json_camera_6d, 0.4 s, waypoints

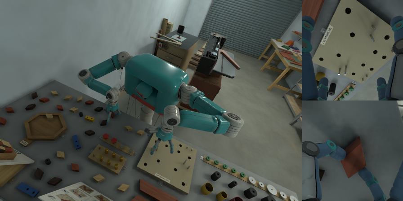R -296 108 1124, -21 72 66, 97 26 2, 31, tips 0 -22 111, 96 0 108, 0 22 111, -96 0 108. L 46 221 766, -19 73 65, -80 -50 33, 126, tips 0 73 123, 73 0 123, 0 -73 123, -73 0 123. Base. Camera 893, 19 -73 -66
{"right": {"position": [-0.296, 0.108, 1.124], "rotation": [0.154, -0.644, 0.749, 0.966, 0.257, 0.022], "gripper": 0.031, "thumb": [0.000, -0.022, 0.111], "index": [0.096, 0.000, 0.108], "middle": [0.000, 0.022, 0.111], "ring": [-0.096, 0.000, 0.108]}, "left": {"position": [0.046, 0.221, 0.766], "rotation": [-0.569, 0.460, -0.682, -0.799, -0.504, 0.327], "gripper": 0.126, "thumb": [0.000, 0.073, 0.123], "index": [0.073, 0.000, 0.123], "middle": [0.000, -0.073, 0.123], "ring": [-0.073, 0.000, 0.123]}, "base": [0.000, 0.000, 0.000]}

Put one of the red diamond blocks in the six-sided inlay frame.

{"right": {"position": [-0.294, 0.102, 1.118], "rotation": [0.153, -0.643, 0.750, 0.966, 0.256, 0.022], "gripper": 0.013, "thumb": [0.000, -0.012, 0.105], "index": [0.092, 0.000, 0.112], "middle": [0.000, 0.006, 0.102], "ring": [-0.091, 0.000, 0.113]}, "left": {"position": [0.046, 0.221, 0.766], "rotation": [-0.569, 0.460, -0.682, -0.799, -0.504, 0.327], "gripper": 0.126, "thumb": [0.000, 0.073, 0.123], "index": [0.073, 0.000, 0.123], "middle": [0.000, -0.073, 0.123], "ring": [-0.073, 0.000, 0.123]}, "base": [0.000, 0.000, 0.000]}
